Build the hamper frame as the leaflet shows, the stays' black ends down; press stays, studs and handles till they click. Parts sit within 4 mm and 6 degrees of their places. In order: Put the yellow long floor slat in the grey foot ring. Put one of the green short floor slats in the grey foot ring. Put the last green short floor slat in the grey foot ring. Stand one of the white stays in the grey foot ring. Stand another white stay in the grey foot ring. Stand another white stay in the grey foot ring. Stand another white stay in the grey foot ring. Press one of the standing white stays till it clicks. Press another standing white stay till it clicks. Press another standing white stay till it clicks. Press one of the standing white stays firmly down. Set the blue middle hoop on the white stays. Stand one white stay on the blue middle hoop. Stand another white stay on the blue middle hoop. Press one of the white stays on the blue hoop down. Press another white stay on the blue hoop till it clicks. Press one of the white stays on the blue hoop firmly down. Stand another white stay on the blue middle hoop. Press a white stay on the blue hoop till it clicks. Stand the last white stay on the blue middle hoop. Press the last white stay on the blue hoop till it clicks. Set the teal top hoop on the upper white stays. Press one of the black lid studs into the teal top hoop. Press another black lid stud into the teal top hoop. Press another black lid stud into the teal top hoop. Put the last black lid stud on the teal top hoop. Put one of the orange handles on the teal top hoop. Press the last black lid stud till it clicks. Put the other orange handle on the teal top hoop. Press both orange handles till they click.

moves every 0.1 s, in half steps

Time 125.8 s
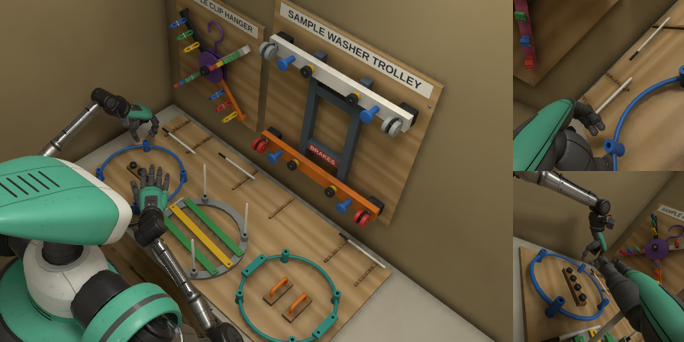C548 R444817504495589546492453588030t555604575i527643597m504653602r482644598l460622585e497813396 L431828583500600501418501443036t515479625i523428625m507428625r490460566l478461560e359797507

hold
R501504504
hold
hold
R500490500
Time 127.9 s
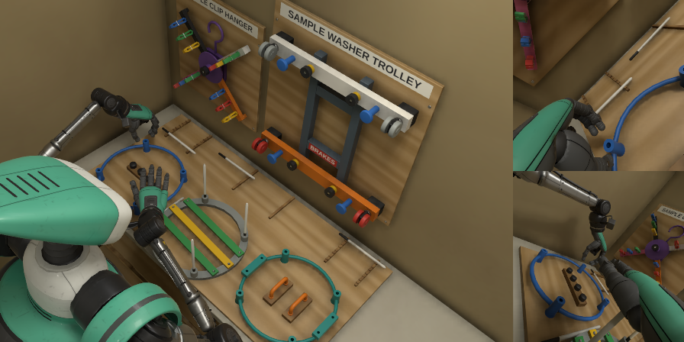C548 R443817504496588547492453588030t555604575i527643597m504653602r482644598l460622585e496813396 L431828583500600501418501443036t515479625i523428625m507428625r490460566l478461560e359797507

hold
R501504507
hold
hold
R502502499
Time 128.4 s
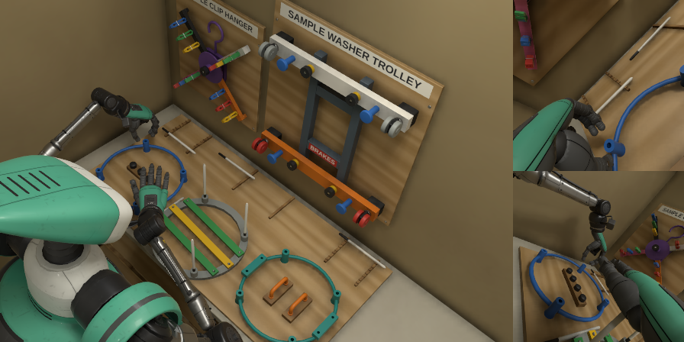C548 R443817505496588547492453588030t555604575i527643597m504653602r482644598l460622585e496814396 L431828584500600500418500443036t515479625i523428625m507428625r490460566l478461560e359797507

R502488499
R502472499
R502458496
R502454493
R503452485
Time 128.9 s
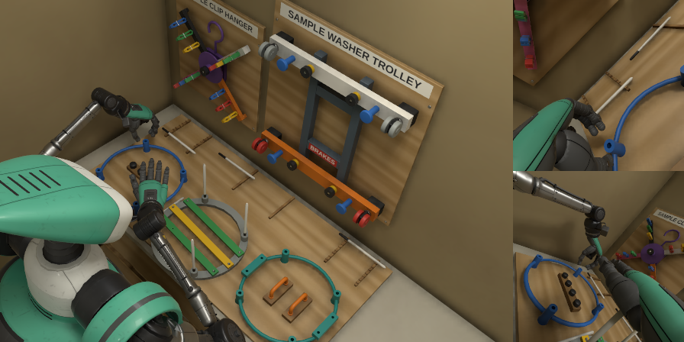C548 R444810504495588548492452588030t555604575i527643597m504653602r482644598l460622585e497812398 L431828584500600500418500443036t515479625i523428625m507428625r490460566l478461560e359797507

R501454479
R498474484
Re507492502
R500498500
hold
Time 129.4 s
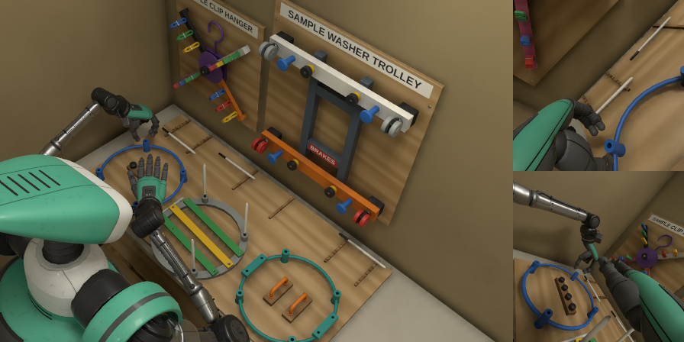C548 R444803501495588548492452587030t555604575i527643597m504653602r482644598l460622585e499810399 L431828584500600500418500443036t515479625i523428625m507428625r490460566l478461560e359797507

hold
Rt511493504i500495505m500498502r500499502l500500501
Rt523468520i499485515m501487511r501481514l500492508
Rt514438538i498473522m502473519r504429520l506457520
Rt479415545i498474519m502461519r507402486l515424500
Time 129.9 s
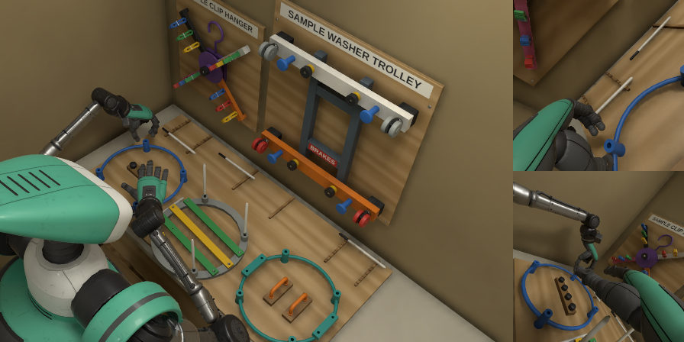C548 R444803501495588548492452587053t576561603i525623615m505633618r485595620l466595602e499810399 L431828584500600500418500443036t515479625i523428625m507428625r490460566l478461560e359797507

Rt441414530i498479513m501470512r507423451l516431470
Rt446445512i499487506m501481504r504467451l505462459
Rt467471499l506491473
Rt488490497r500500494l504500490
Rm500499500l502500496
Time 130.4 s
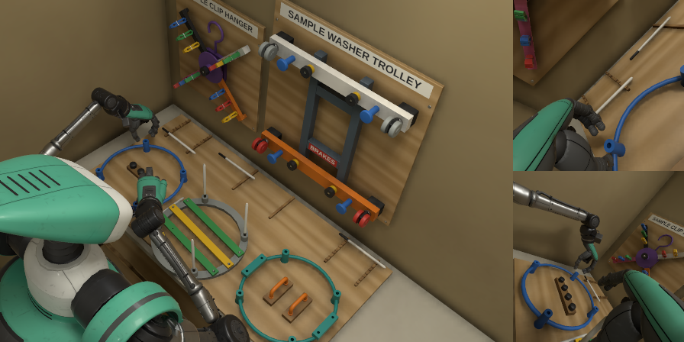C548 R444803501495588548492452587096t516489623i524606624m507607625r490540567l478539561e499810399 L431828584500600500418500443036t515479625i523428625m507428625r490460566l478461560e359797507

Rt498507501i500491501m500494500 L500496500
Rt499514501i500485501m500489500 L500488500
Rt500515501i500486501m500488500 L499484498
Rt500512500i500488500m500488500 L498490497
R489498499500498500500t500512500i500488500m500488500 L499502498
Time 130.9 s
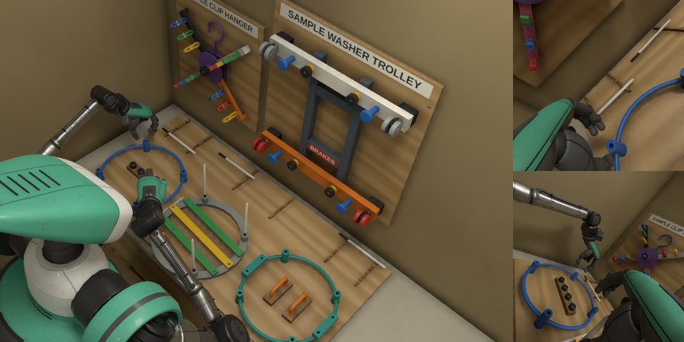C548 R444803501495588548492452587068t515506624i524587625m507591625r490540566l479539560e499810399 L431826584500600500418500443036t515479625i523428625m507428625r490460566l478461560e359796507

R467496500499492498500t500514500i500489500m500488500 L502514499
R441494506499480496500t500513500i500488500m500488500 L502520499
R416490510503466495500t500510500i500495500m500488500 L500518500
R413490512507456492500t500502500i500495500m500494500 L498512501
R428492516507450489500t500502500i500497500m500495500 L500506500
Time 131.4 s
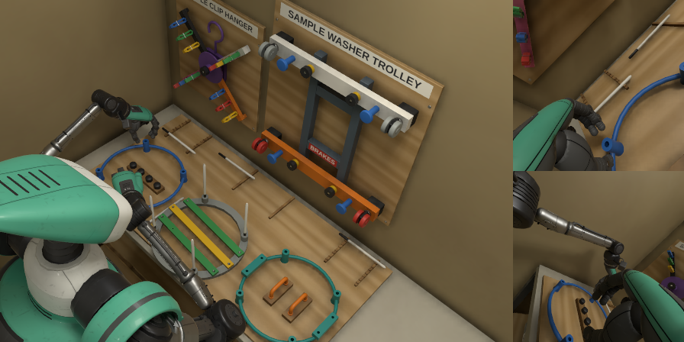C548 R425801504487587547466451580039t515520625i524574625m507575625r490540566l479539560e496808407 L431830584500600500418500443036t515479625i523428625m507428625r490460566l478461560e359797507

R458500521506448488500m500499500
R491508527502448486500t500509498i499495499m500496499r500501498l500500498
R518518532495454484500t500501500i500499500m500499500r500501500l500500499
R536526536488460481500m500499500 L500500500
R544540537480464478500r500500501l500500501
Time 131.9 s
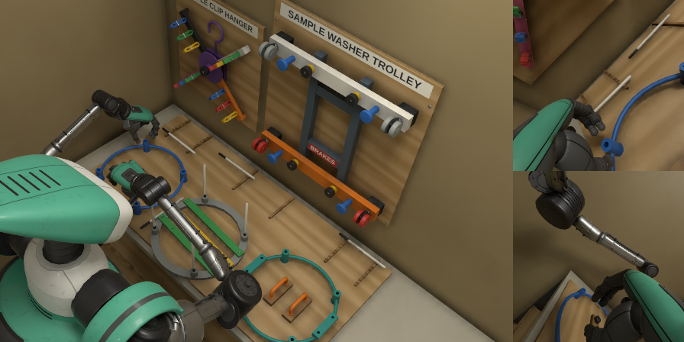C548 R426807511483592537428463559034t515523624i524571625m507572625r490541566l479539559e505791417 L431830584500600500418500443036t515479625i523428625m507428625r490460566l478461560e359797507

R542552538471466477500
R529562533464468477500
R511570527461472477500e442458569
R499568521465478482500e440456563
R494558512477486487500e452470543
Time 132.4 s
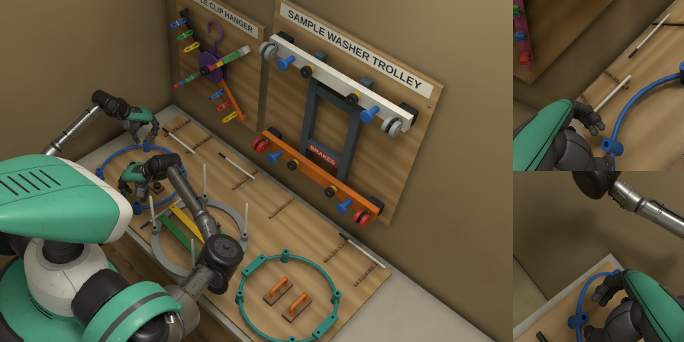C548 R430825518497600503410496544035t515522625i524571625m507572625r490540566l478539560e494778433 L431830584500600500418500443036t515479625i523428625m507428625r490460566l478461560e359797507

R497540505489494493500e472486519
R500518500e491494507
hold
hold
hold
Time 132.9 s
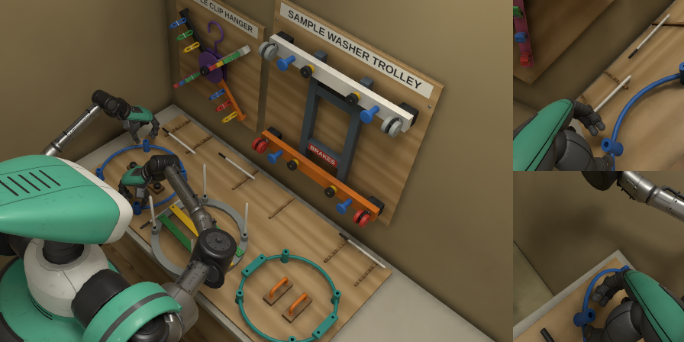C548 R430829518498600500409498542035t515522625i524571625m507572625r490540566l478539560e491776436 L431830584500600500418500443036t515479625i523428625m507428625r490460566l478461560e359797507

R498512501 L500512500
R498524501 L500522500500498500500
R500526500 L500526500
R500524500 L500524500
hold
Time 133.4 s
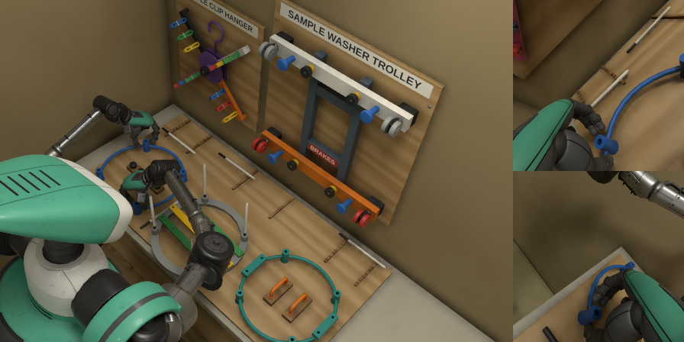C548 R429835518498600500409498542035t515522625i524571625m507572625r490540566l478539560e489779435 L431836584500600500418500442036t515479625i523428625m507428625r490460566l478461560e360799505

R499504498 L500504500
Ri500501500 L500500500
hold
Rt500504500i500498500m500498500 Lt500496500i500501501m500503500
Rt500506500i500496500m500495500 Lt500494500i500503501m500505500
Lt500494500i500504500m500505500
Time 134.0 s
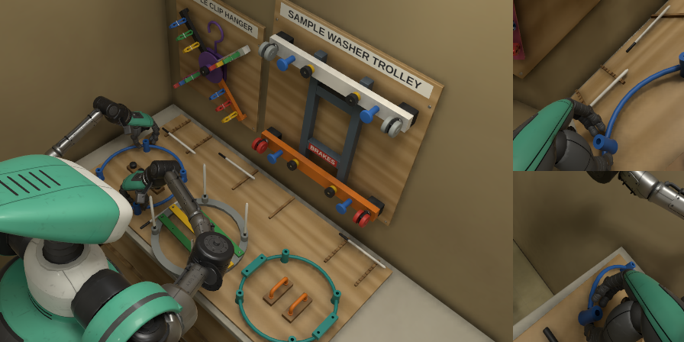C548 R429834518498600501409498542030t515525625i524570625m507570625r490540566l478539560e489779435 L431836584500600500418500442031t515475625i523429626m507431625r490460566l478461560e360799505

Rt500505500i500495500m500495500 Lt500495500i500506500m500505500
Rt500505500i500495500m500495500 Lt500495500i500506500m500505500
Ri500495500m500495500 Lt500495500i500503500m500505500
Rt500499500i500495500m500495500 Lt500495500i500500499m500505500
Ri500495500m500495500 Lt500500499m500505500
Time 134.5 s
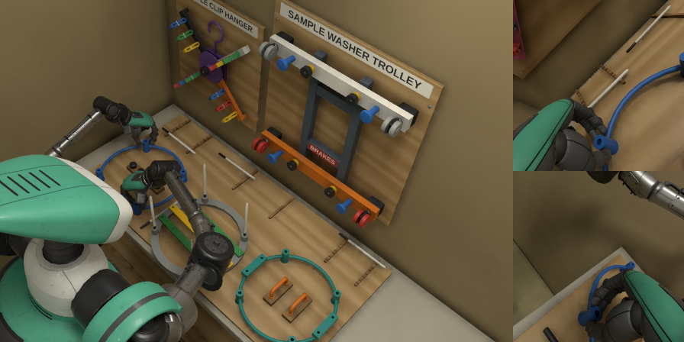C548 R429834518498600501409498542019t515529625i524564626m507562625r490540566l478539560e489779435 L431836584500600500418500442019t515469625i524434626m507438625r490460566l478461560e360799505

Ri500494500m500495500 Lt500498499i500502500m500503500
Ri500494500m500496500 Lt500490497i500506499m499503498r500500499l501500499
Rt500507498i499498499m500499499 Lt501481495i499509498m499506497r500500497l501500497
Rt501516496i499496498m499496498r500500497l501500498 Lt502476492i499511497m499508496
R501502502t502523493i498493496m499493496 Lt501479492m500508496r500500497l501500497
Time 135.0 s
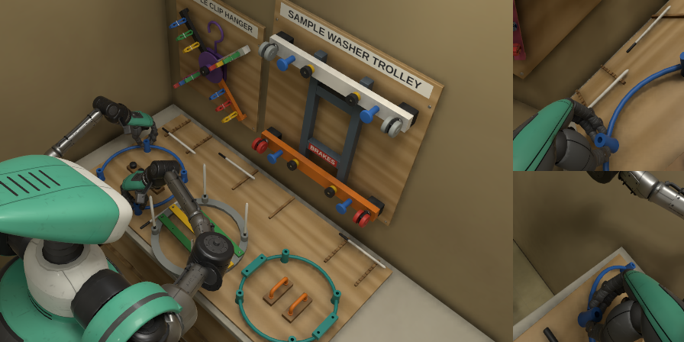C548 R429835518498600501409498542014t515530624i523559625m506558625r490540565l479539559e489779435 L431836584500600500418501442012t516466624i523437625m506441625r490460563l479461558e359799505

Ri499491496m499492496r500500497l501500497 L500500500498500501500t501480492i499510497m500510495r500500497l501500497
Rt502520493i498489496m500491496r500500497l501500497 Lt500487496i499507498m500507497
Rr500500497 Lt500485495i499508498m499508496r500500497l500500498
Rr500500497l500500498 Lt500482494i499509498m499509496l500500498
Rt501520493r500500497l500500498 Lt501480492i499510497m499510495r499499497l500500498
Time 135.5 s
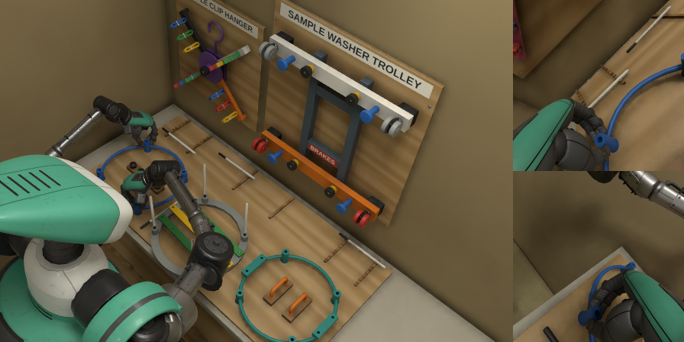C548 R429835518498600500409498542011t516532624i524559625m506557624r490540561l479539555e489779435 L431836584500600500419500442012t516466624i524437625m506441625r491460559l479461554e360799505

Ll500499498
R500496500r500501497l500501498 L500498497i498510497
R500476500 L500476497r500499499l500499499
R500450503 L500448500
R501420502r499501499l500501499e516452508 L502420499
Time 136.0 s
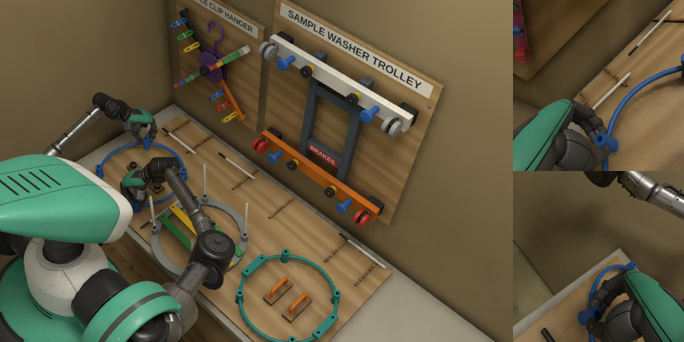C548 R429830518498600500409498542012t515532624i524559625m506557625r490541557l479540552e490777436 L431831584500600500419500442011t516465624i524437625m505441624r490459557l478460552e359798506

R500400500e520432510 L502402496t500483494m501509497r500499499l500499499
R501390502e516422508 L499390496t500487496i499508498m501507498
R503386500r500501499l500501499e512418506 L501388494t500485495i499509497m500508497r500499499l500499499
R508384497e513412500 L505388491500502500500t500483494i499510497m500510496
R513388487500502500500e518428494 L514392482t501480493i498511497m500511495
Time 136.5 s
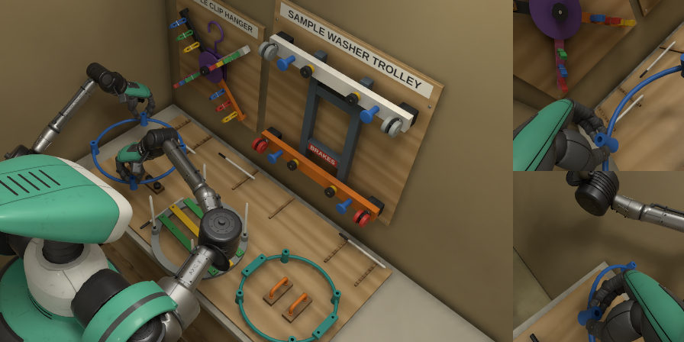C548 R430802517499600500409498542012t516532624i524559625m506557625r490542556l478542551e495756437 L432802583500600501419501442011t515465624i524437625m506440625r490458556l478458551e361789513

R527398469e534452478 L530402464
R543414451500502500500 L548418445r499499500
R558438434500504500500 L564442427498504501500
R569464423 L574466416
R574482419500504500500e576500422 L579484413499504498500
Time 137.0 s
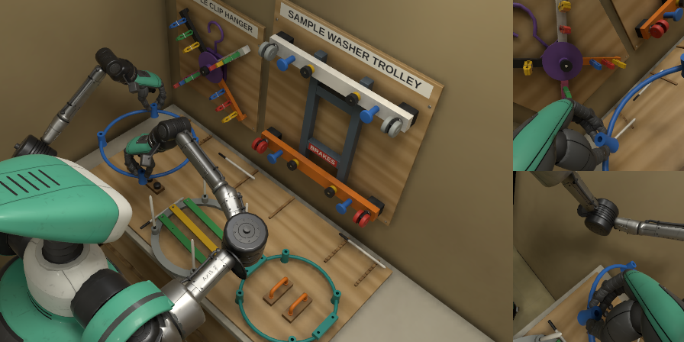C548 R442782503499600501410498544012t516531624i524559625m507557624r490542556l478542551e510749425 L445783569500600501418501443011t515465624i523437626m506440625r489457556l478458551e369784517

R573492418e570502417 L579496413499504498500
R571496416498502501500e562504413 L579500413498504501500
R571498416497504500500 L580500411498504501500
R571498416 L580500411499504498500
R571498416500502500500t500520493i498490497m499492496r500501500 L580500411499504498500
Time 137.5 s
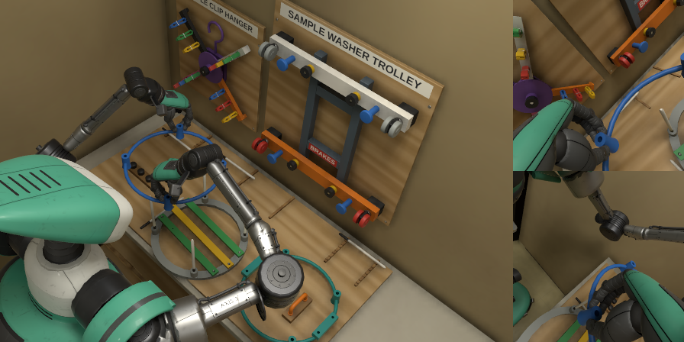C548 R462782480499600501412499547012t516531624i524559625m506557624r490542556l478542551e527751401 L466782546501600501416501446011t515465624i523437626m507440625r489457556l478458551e381788516

R570500417500504500500e531510397 L577502414
R565504421e522506401 L573506418500504500500
R547516443e512510427 L553516438
R527526466497500500500 L533526461
R513518487 L515520483497502500500
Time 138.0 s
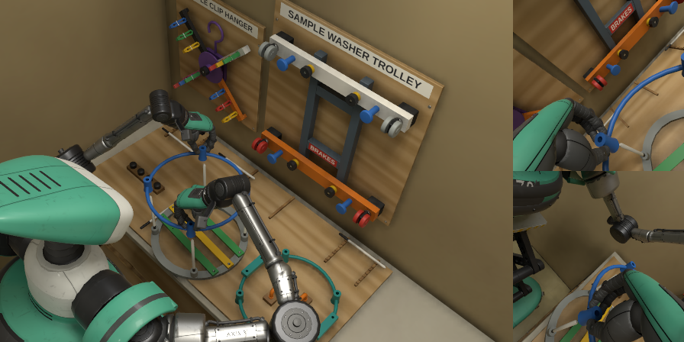C548 R476785463499600501413498549011t515532624i524559625m506557624r490543556l478542551e532754379 L482785528501600501415501447011t515465624i523437626m507440625r489457556l478458551e393789514

hold
hold
hold
R499508498500502497500 L503510495500502497500
R497520500 L503520495499502496500
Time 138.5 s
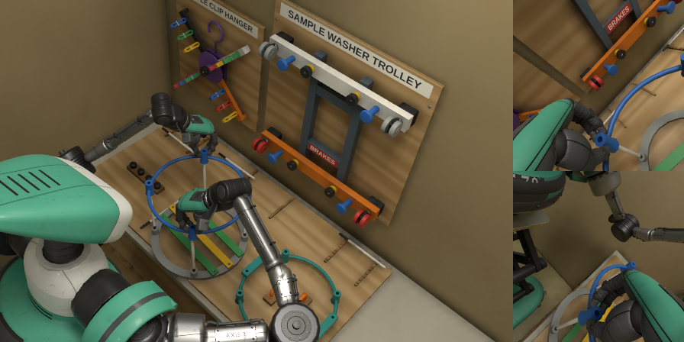C548 R476787462499600500413499549011t515532624i524559625m506557624r490543556l478542551e532755378 L482787528501600501415501448011t515465624i523437626m507440625r489457556l478458551e393791513

R497524500500502497500 L500524497
R500520500 L500522497
R501512502 L502514499
hold
hold
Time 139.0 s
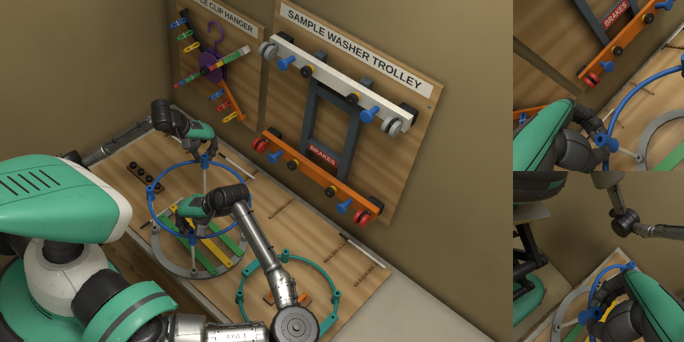C548 R476791462500600500413500550011t515532624i524559625m506557624r490543556l478542551e532756377 L482791527503600500414502448011t515465624i523437626m507440625r489457556l478458551e391793512

L500500497
R498500501t499520493 L500502497t500481493i499511496
R498508501 L499510498
R500516503 L499518498
R501512502500498500500 L499514498
hold
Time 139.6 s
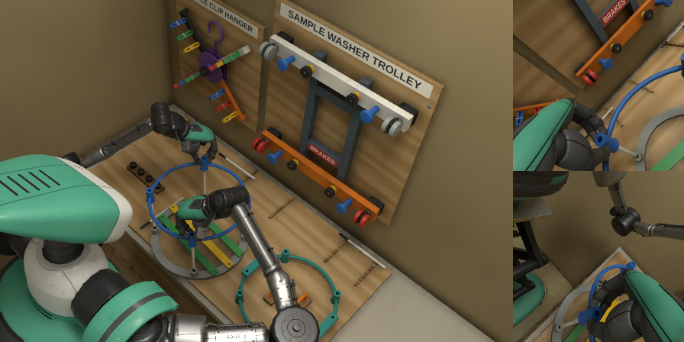C548 R476794462500600500413500549011t515532624i524559625m506557624r490543556l478542551e532757377 L482794527503600500414502448011t515465624i524437625m507440625r489457556l478458551e389794512

R500502500
hold
R501502502 L503502498
R510500503 L510500500
R517498502 L517500499
R524498501 L524500499
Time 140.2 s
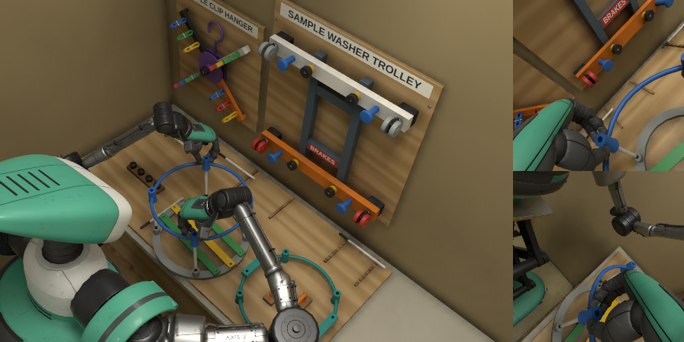C548 R478794463500600500413500549011t515532624i524559625m506557624r490543556l478542551e532758377 L484794528502600500414502448011t515465624i524438625m507441625r489457556l478458551e391794512

R524498501 L526500497
R524500501 L524500499
R525500503 L524500499
R525498503 L526500500
R524498501 L526500500
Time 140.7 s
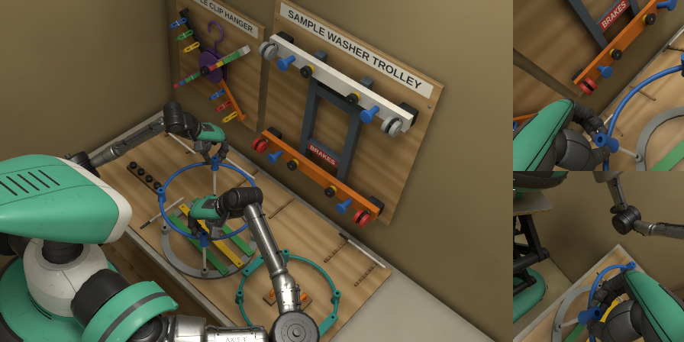C548 R484794463500600500413500549011t515532624i524559625m506557624r490543556l478542551e532758375 L490794528502600500414502448011t515465624i524438625m507441625r489457556l478458551e396792511

R516498500 L517500499
hold
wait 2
Rt500510497i499495498m500496498 Lt500490497i499506498m500505498
Rt500501500i500500501m500499500 Lt500501500i500501500m500501500
Rt500499500i500501500m500501500 Li500499500m500499500
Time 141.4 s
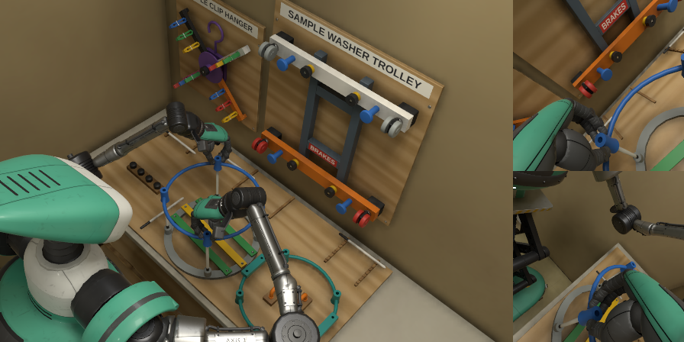C548 R486794463500600500413500549014t515530625i524560626m506558625r490543556l478542551e532758375 L492794528502600500414502449014t516467625i524437625m507440625r489457556l478458551e398792511

Rt500499500i500502500m500502500 Lt500501500i500498500m500498500
Rt500499499i500502499m500502499 Lt500501500i500498500m500497500
Rt500498500i500503500m500503500 Lt500502500i500497500m500497500
Rt500492500i500509500m500510501r500498503l500499503 Lt500510500i500492500m500491500r500502503l500501503
Ri500510500m500511501r500497504 Lt500510500i500491500m500491500r500501503
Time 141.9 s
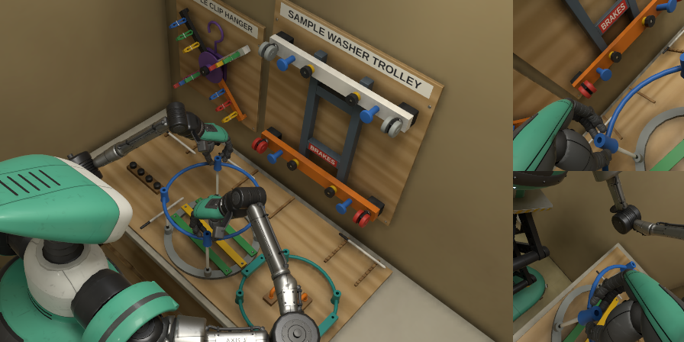C548 R486794463500600500413500549026t515525624i524567625m506566625r490542558l478541552e532758375 L492794528502600500414502449027t515473625i524430625m507433625r490458558l478459552e398792511

Ri500507500r500498507l501498506 Li500494500r500502506l501502506
Rl500499503 Li500499500r500500504l501501504
R500500500r500499503l500500503 Li500502500r500500502l500500503
Rm501501500r500500502l500500502 Lr500500502l500500502
Rr500500502
R500498500r500500502 L500498500r500500502
